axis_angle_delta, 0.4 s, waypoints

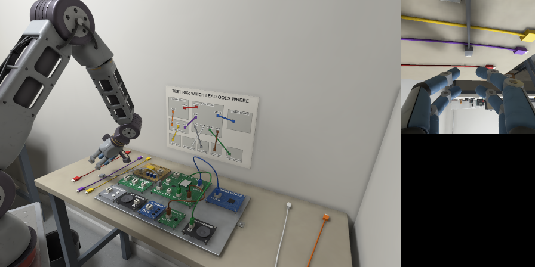R 619 342 72, -37 57 -73, -84 -54 0, 25, tips 18 -21 146, 18 21 147, -18 21 147, -18 -21 147. Base. Camera 435 -581 531, 57 74 -35, 80 -60 3

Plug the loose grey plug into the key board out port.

position: -0.3 0.0 -4.9; rotation: -0.63 0.59 -0.50 1.0; thumb: 0.0 0.0 0.0; index: 0.0 0.0 0.0; middle: 0.0 0.0 0.0; ring: 0.0 0.0 0.0
base: 0.0 0.0 0.0
